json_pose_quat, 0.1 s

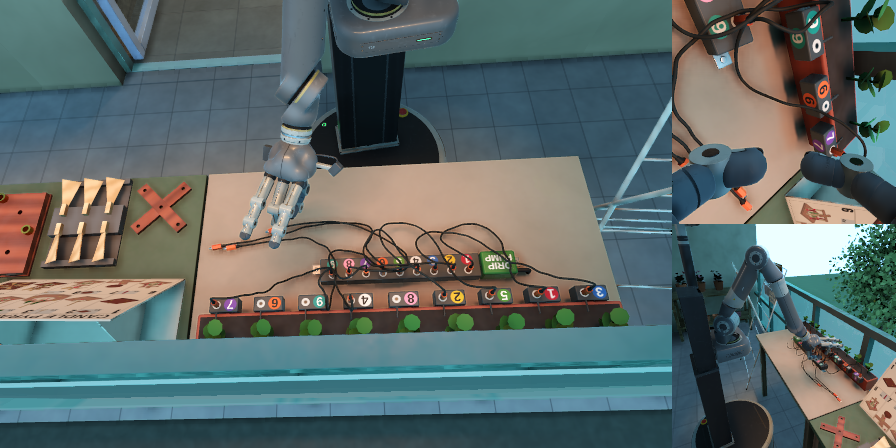R 547 -282 172, 60 -28 -75, 65 -37 66, 23, tips 0 -24 157, 30 125 157, 0 22 160, -30 125 156. Base. Camera 959 -177 1009, -42 0 -91, 14 99 -7
{"arm": {"position": [0.547, -0.282, 0.172], "rotation": [0.295, 0.802, 0.479, 0.199], "gripper": 0.023, "thumb": [0.000, -0.024, 0.157], "index": [0.030, 0.125, 0.157], "middle": [0.000, 0.022, 0.160], "ring": [-0.030, 0.125, 0.156]}, "base": [0.000, 0.000, 0.000]}

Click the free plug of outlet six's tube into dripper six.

{"arm": {"position": [0.539, -0.329, 0.168], "rotation": [0.308, 0.777, 0.528, 0.148], "thumb": [0.000, -0.025, 0.158], "middle": [0.000, 0.022, 0.161], "ring": [-0.030, 0.126, 0.157]}}
